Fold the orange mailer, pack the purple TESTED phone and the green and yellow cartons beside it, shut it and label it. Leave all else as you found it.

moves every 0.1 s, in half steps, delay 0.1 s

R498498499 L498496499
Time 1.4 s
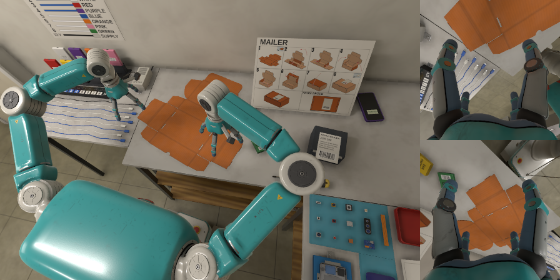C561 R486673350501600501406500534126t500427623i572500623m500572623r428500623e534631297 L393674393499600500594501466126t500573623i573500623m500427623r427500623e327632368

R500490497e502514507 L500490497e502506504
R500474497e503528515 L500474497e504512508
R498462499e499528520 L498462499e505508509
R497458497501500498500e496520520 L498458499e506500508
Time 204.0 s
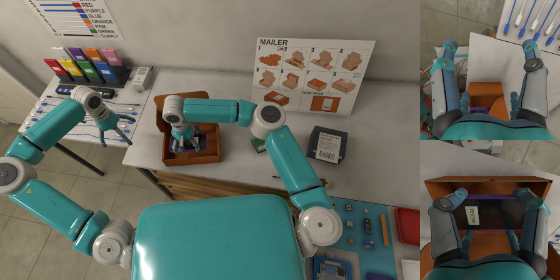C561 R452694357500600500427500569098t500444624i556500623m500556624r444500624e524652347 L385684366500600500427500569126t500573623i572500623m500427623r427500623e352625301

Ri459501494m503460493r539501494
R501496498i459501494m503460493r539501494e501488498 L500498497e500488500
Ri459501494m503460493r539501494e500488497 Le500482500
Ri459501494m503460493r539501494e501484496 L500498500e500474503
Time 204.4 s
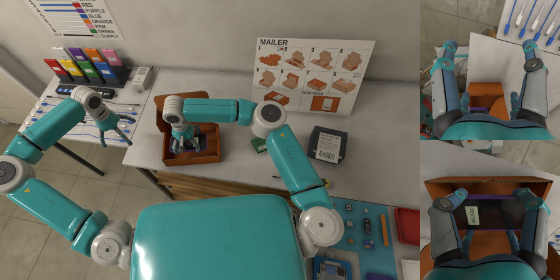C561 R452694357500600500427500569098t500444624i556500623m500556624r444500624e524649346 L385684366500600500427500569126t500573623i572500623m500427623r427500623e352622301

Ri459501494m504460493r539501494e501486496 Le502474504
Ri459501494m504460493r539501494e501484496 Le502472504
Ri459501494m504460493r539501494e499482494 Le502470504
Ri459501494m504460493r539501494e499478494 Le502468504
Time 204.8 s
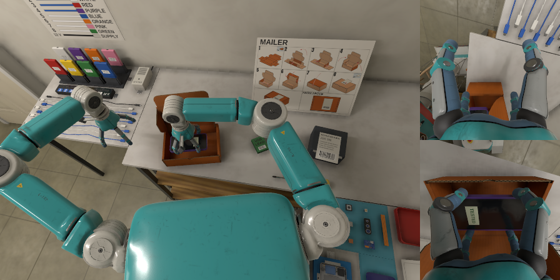C561 R452694357500600500427500569098t500444624i556500623m500556624r444500624e524645346 L385684366500600500427500569126t500573623i572500623m500427623r427500623e353616302

Ri459501494m504460493r539501494e499480494 Le502470507
Ri459501494m504460493r539501494e499480494 Le502470507
Ri459501494m504460493r539501494e499480494 L501498498e504470508
Ri459501494m504460493r539501494e499482494 Le502472507
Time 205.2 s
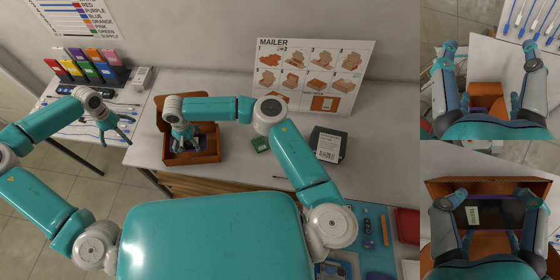C561 R452694357500600500427500569098t500444624i556500623m500556624r444500624e524640344 L385684366500600500427500569126t500573623i572500623m500427623r427500623e354609304

Ri459501494m504460493r539501494e498480493 Le502472507
R500496497i459501494m504460493r539501494e498482493 Le502474507
Ri459501494m504460493r539501494e498484496 L501496498e502480507
Ri459501494m504460493r539501494e498486496 Le502482504
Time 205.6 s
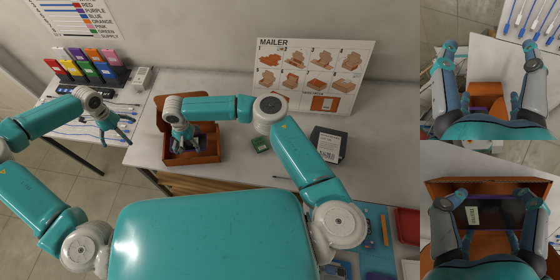C561 R452694357500600500427500569098t500444624i556500623m500556624r444500624e524636343 L385684366500600500427500569126t500573623i572500623m500427623r427500623e354604305

R501494498i459501493m504460493r539501494e500490497 Le502484504
Ri459501493m504460493r539501494e500494497 L498494499
R500494497i459501494m504460493r539501494
Ri459501494m504460493r539501494
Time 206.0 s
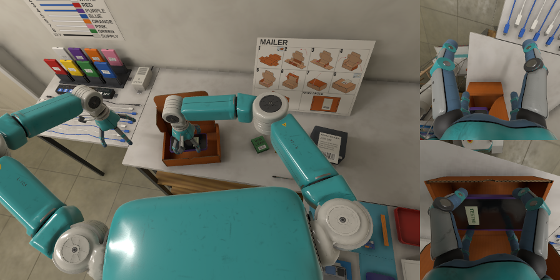C561 R452694357500600500427500569098t500444624i556500623m500556624r444500624e524635342 L385684366500600500427500569126t500573623i572500623m500427623r427500623e355601306

Ri459501493m504460493r539501494
Ri459502493m504460493r539501494
Ri459502493m504460493r539501494
Ri459502493m504460493r539501494
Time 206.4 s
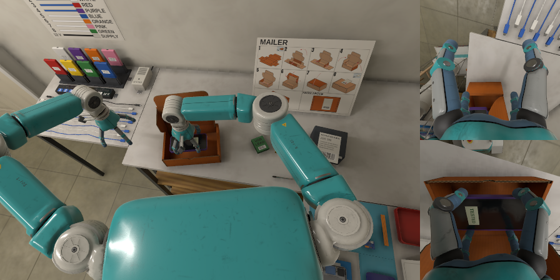C561 R452694357500600500427500569098t500444624i556500623m500556624r444500624e524635342 L385684366500600500427500569126t500573623i572500623m500427623r427500623e355601306

Ri459502493m504460493r539501494
R500502503i459502493m504460493r539501494
R501514511i459502493m504460493r539502494
R502528517i459502493m504460493r539502494
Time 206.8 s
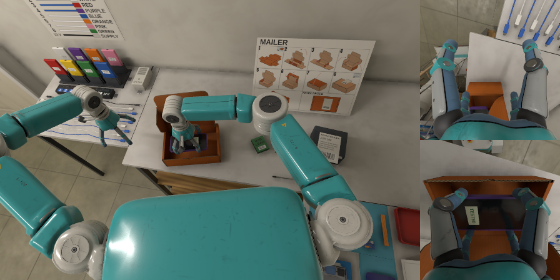C561 R452696358500600500427500569098t500444624i556500623m500556624r444500624e523636342 L385684366500600500427500569126t500573623i572500623m500427623r427500623e355601306

R502536523i459502493m504460493r539502494
R502542523i459502493m504460493r539502494
R500546518i459502493m504460493r539502494
R500548513i459502493m504460493r539502494e486522491
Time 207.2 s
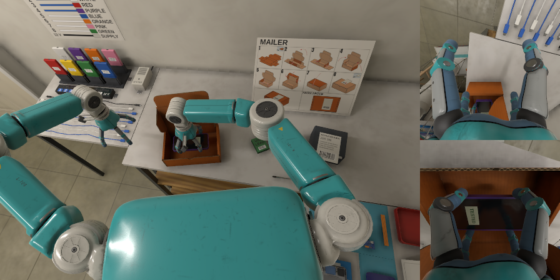C561 R453705363500600499427500569098t500444624i556500623m500556624r444500624e521642341 L385684366500600500427500569126t500573623i572500623m500427623r427500623e355601306

R501550506i459502493m504460493r539502494
R500542503i459502493m504460493r539502494
R500532500i459502493m504460493r539502494
R501520498i459502493m504460493r539502494
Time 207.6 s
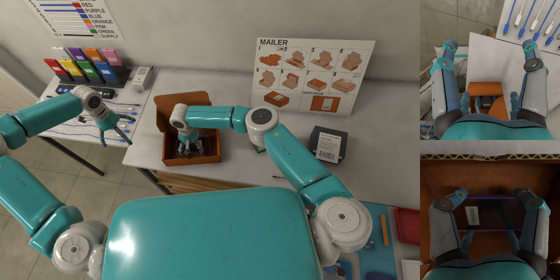C561 R453716364500600499427500569098t500444624i556500623m500556624r444500624e519647339 L385684366500600500427500569126t500573623i572500623m500427623r427500623e355601306

R501512498i459502493m504460493r539502494
R498504499i459502493m504460493r539502494
R498498499i459502493m504460493r538502494
Ri459502493m505460493r538502494
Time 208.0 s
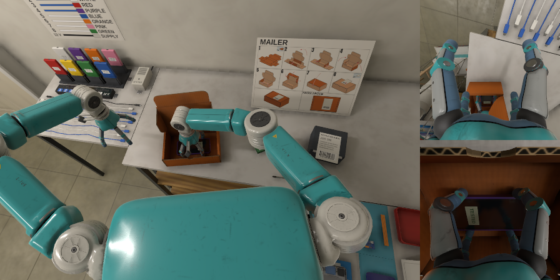C561 R453718364500600500427500569098t500444624i556500623m500556624r444500624e519648338 L385684366500600500427500569126t500573623i572500623m500427623r427500623e355601306

Ri459502493m505460493r538502494
Rt501525498i460502494m503462494r537502495
R500498497t500512500i480501500m502481500r518501500
Rt500499500i500500501m500500501r500500501
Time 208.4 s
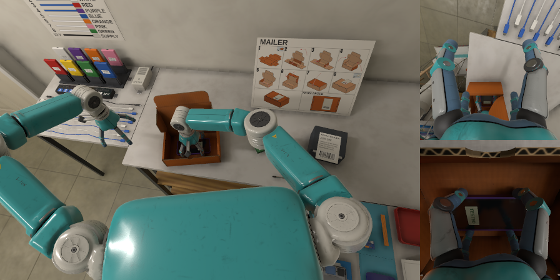C561 R453718364500600500427500569098t500444624i556500623m500556624r444500624e519648338 L385684366500600500427500569126t500573623i572500623m500427623r427500623e355601306

Rt500498500i502500500m500502500r498500500
Rt500498500i502500500m500502500r498500500
Rt500499500m500501500r499500500
Rt500499500i501500500m500501500
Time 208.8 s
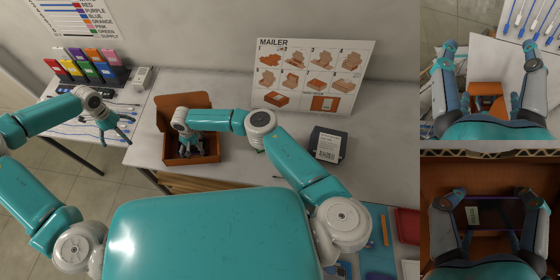C561 R453718364500600500427500569104t500441624i559500624m500559624r441500624e519648338 L385684366500600500427500569126t500573623i572500623m500427623r427500623e355601306

hold
hold
hold
hold
